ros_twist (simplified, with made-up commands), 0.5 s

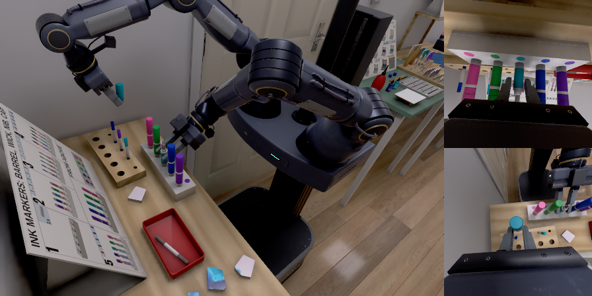R 527 -292 191, -48 3 -88, 6 100 0, 19. L 468 -127 81, 82 -4 -57, 6 100 0, 28. Base. Camera 760 401 631, -54 -54 -65, -77 62 12

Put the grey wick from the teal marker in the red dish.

right_twist: {linear: {x: 0.006, y: -0.021, z: 0.001}, angular: {x: 0.00, y: -0.01, z: 0.00}}
right_gripper: {position: 0.000}
left_twist: {linear: {x: 0.000, y: 0.000, z: 0.065}, angular: {x: 0.00, y: 0.00, z: 0.00}}
left_gripper: {position: 0.028}
cmd_vel: {linear: {x: 0.000, y: 0.000}, angular: {z: 0.000}}
